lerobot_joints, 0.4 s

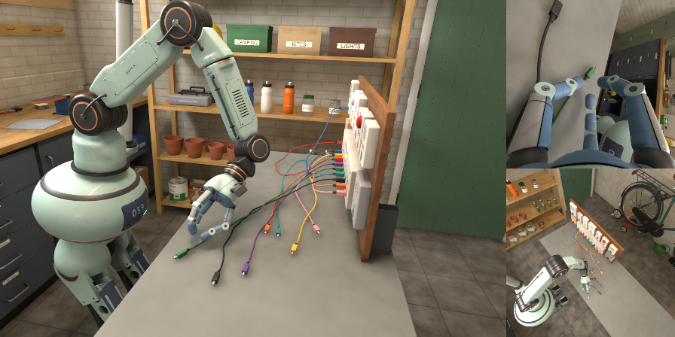R joints 3 37 112 126 -64 35, 355 -205 47, -35 -71 -61, -91 9 40, 25, tips 0 -21 147, 18 10 147, -18 10 146. Torso joints 291. Base. Camera 621 -855 477, -19 91 -36, 98 22 3
{"j1.pos": 3.2, "j2.pos": 37.3, "j3.pos": 112.0, "j4.pos": 126.0, "j5.pos": -64.0, "j6.pos": 34.5, "grip.pos": 18, "thumb_x.pos": 0.0, "thumb_y.pos": -20.6, "thumb_z.pos": 146.5, "index_x.pos": 17.7, "index_y.pos": 10.4, "index_z.pos": 146.8, "middle_x.pos": -18.0, "middle_y.pos": 10.3, "middle_z.pos": 146.3, "t1.pos": 291.3, "forward.pos": 0.0, "left.pos": 0.0, "turn_left.pos": 0.0}

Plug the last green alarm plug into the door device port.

{"j1.pos": 6.6, "j2.pos": 37.2, "j3.pos": 114.6, "j4.pos": 122.0, "j5.pos": -60.6, "j6.pos": 35.5, "grip.pos": 18, "thumb_x.pos": 0.0, "thumb_y.pos": -20.5, "thumb_z.pos": 146.5, "index_x.pos": 18.3, "index_y.pos": 10.5, "index_z.pos": 146.1, "middle_x.pos": -18.1, "middle_y.pos": 9.8, "middle_z.pos": 146.3, "t1.pos": 291.2, "forward.pos": 0.1, "left.pos": 0.0, "turn_left.pos": 0.0}
